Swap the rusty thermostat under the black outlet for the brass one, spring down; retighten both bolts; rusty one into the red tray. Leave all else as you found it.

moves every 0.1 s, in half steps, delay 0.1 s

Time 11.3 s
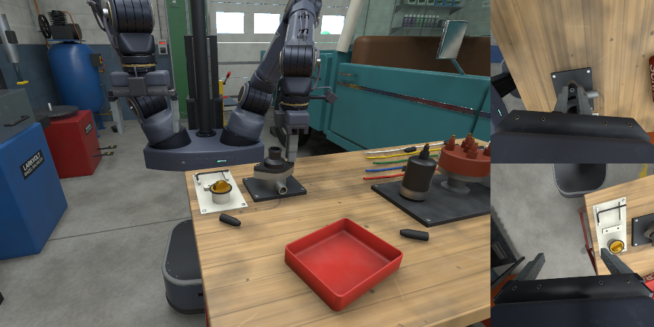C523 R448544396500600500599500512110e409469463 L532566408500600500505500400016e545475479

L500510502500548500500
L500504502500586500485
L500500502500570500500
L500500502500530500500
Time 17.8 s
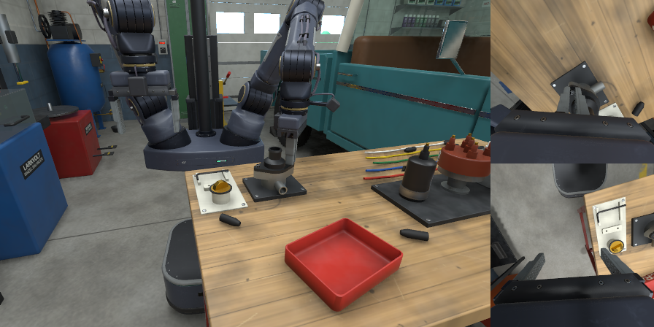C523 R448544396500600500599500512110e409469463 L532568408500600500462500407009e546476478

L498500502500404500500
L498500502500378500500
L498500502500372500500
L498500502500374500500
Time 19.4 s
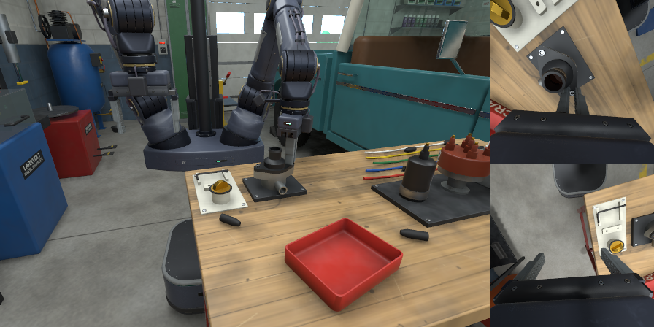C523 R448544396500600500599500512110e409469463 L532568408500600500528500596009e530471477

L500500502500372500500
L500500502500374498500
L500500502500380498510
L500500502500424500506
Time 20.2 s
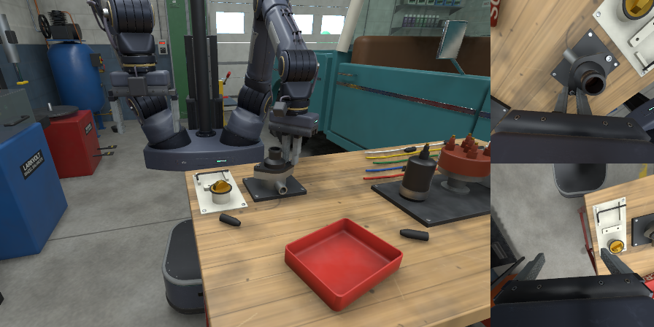C523 R448544396500600500599500512110e409469463 L532568408500600500418500558019e521470475

L500498502500508500500
L500494502500550500500
L500488502500596500500
L500486502500622500500
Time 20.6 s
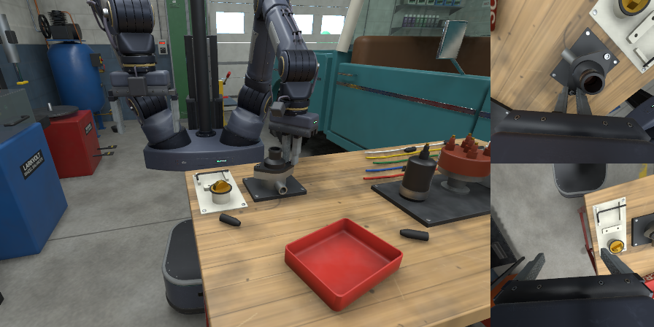C523 R448544396500600500599500512110e409469463 L532568408500600500426500568015e522470475

L502488502500626500500
L504494504500626500500
L506498504500626500500
L504498504500626500500
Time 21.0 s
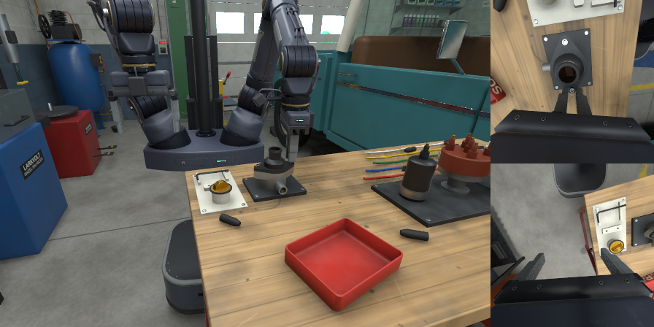C523 R448544396500600500599500512110e409469463 L532566408500600500505500600015e528470478

L500498502500626500500
L500498502500626500500
L500500502500628500500
L500498502500628500500
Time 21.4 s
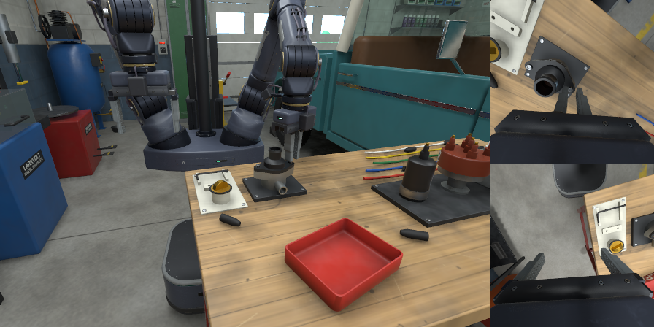C523 R448544396500600500599500512110e409469463 L533566409500600500581500559015e534471478

L498498502500626500500
L498498502500628500500
L498500502500628500500
L496502500500626500500
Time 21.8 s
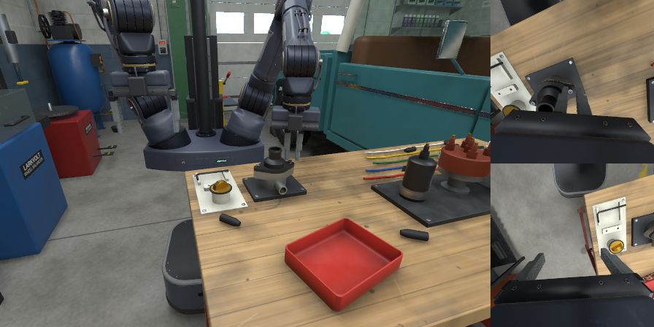C523 R448544396500600500599500512110e409469463 L533566409500600500596500473015e538472479

L494506500500628500500
L494510500500626500500
L496512502500626500500
L498506502500624500500
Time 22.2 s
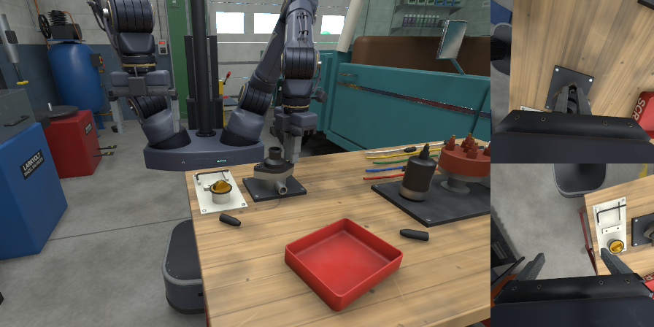C523 R448544396500600500599500512110e409469463 L532567408500600500538500408015e542474478

L498502502498618500485
L498500502498576500500
L498500502500532500500
hold
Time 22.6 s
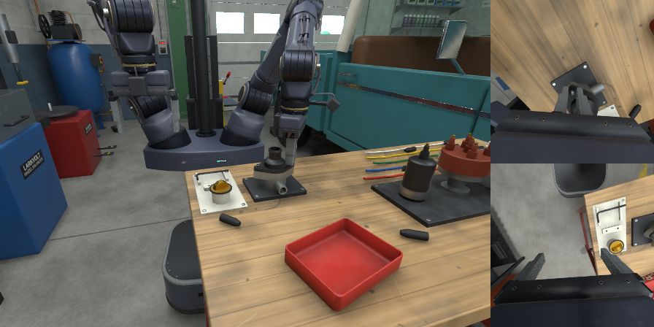C523 R448544396500600500599500512110e409469463 L532568408500600500464500407015e546476478

L498500500500500500500
L500500502
hold
hold
L500500502500450500500
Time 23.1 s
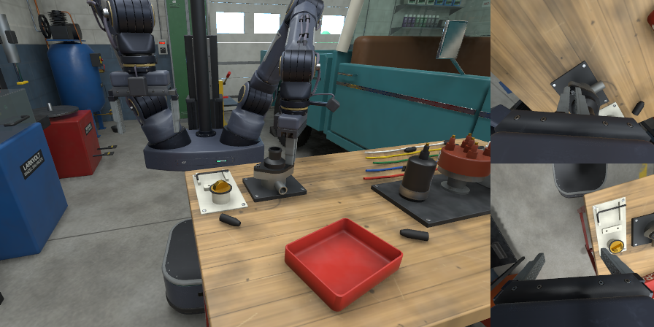C523 R448544396500600500599500512110e409469463 L532568408500600500462500408009e546476478

L500500502500400500500
L500500502500374500500
L500500502500372500500
L500500502500374500500
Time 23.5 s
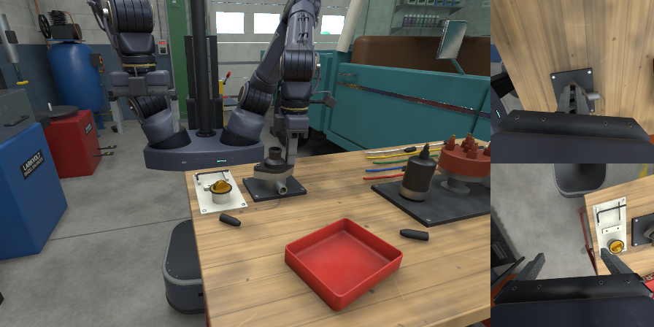C523 R448544396500600500599500512110e409469463 L532568408500600500517500401009e543475478

L500500502500374500500
L500500502500374500500
L500500502502372500500
L500500502502372500500
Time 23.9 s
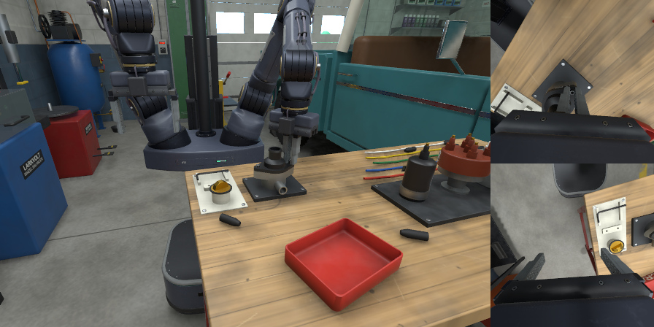C523 R448544396500600500599500512110e409469463 L532568408500600500587500451009e539473478

L498500502500372500500
L498500502500374498500
L498500502500372500500
L498500502500374500500
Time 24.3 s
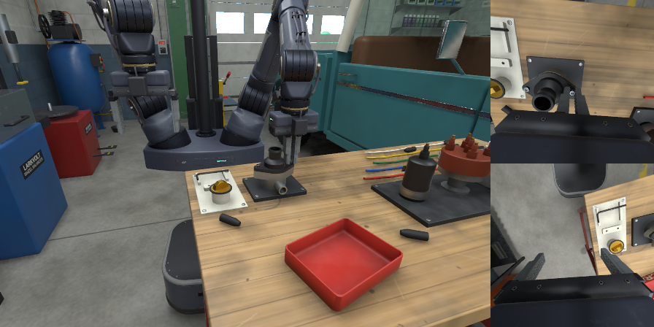C523 R448544396500600500599500512110e409469463 L532568408500600500593500538009e534472477

L500500502500374500500
L500500502500374500500
L500500502500374500500
L500500502500374500500
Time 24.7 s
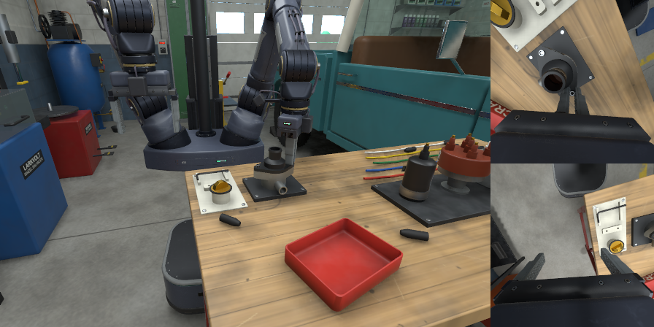C523 R448544396500600500599500512110e409469463 L532568408500600500528500596009e529471476

L500500502500374500500
L500500502500372498500
L500500502500378498510
L500500502500424500506
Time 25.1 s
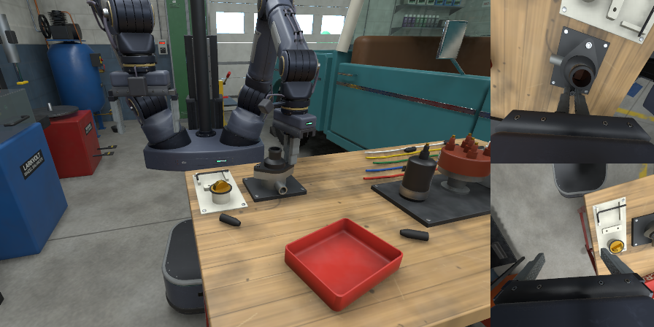C523 R448544396500600500599500512110e409469463 L532568408500600500443500582009e523470476

L500500502500468500500
hold
hold
hold
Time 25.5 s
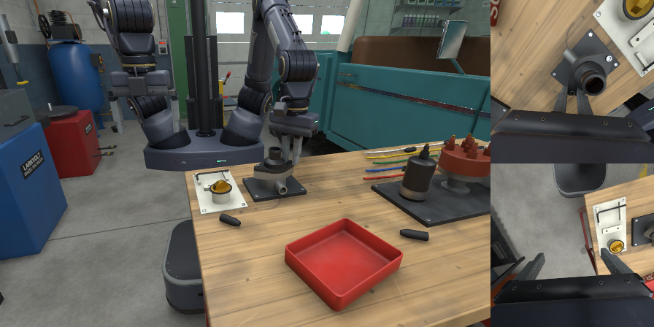C523 R448544396500600500599500512110e409469463 L532568408500600500418500557015e520470475

L498498502500510500500
L498492502500550500500
L500488502500596500500
L502486502500622500500
